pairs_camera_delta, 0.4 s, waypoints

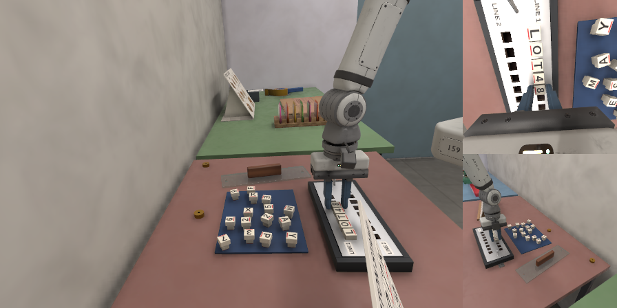R 243 113 626, 9 93 37, -99 5 12, 25. Base. Camera 397, -9 -93 -37

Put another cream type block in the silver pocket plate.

position x=-5 y=-16 z=-6 rotation rx=+0.0 ry=+0.0 rz=+0.1 | base forward=+0 left=+0 turn_left=+0.0
